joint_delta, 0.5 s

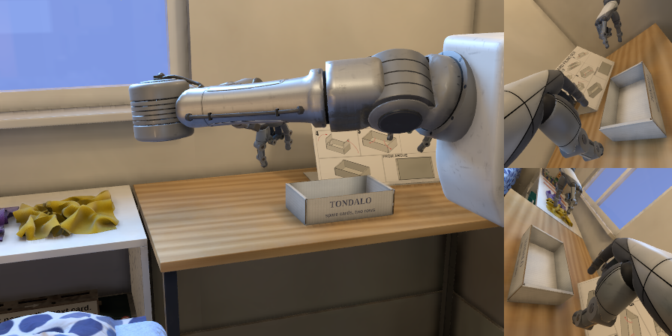R joints 41 55 -40 121 60 -46 1, 643 -127 942, 31 23 -92, 43 83 35, 46, tips 12 8 134, 16 93 135, 7 47 80, -11 44 71. L joints 50 74 -52 112 104 -31 -31, 652 234 939, 25 -28 -93, -39 84 -37, 45, tips 12 -9 134, 16 -93 136, 7 -47 80, -11 -43 71. Torso joints 675. Base. Camera -709 713 1305, 92 -28 -27, -29 -96 -1

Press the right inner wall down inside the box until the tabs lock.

done
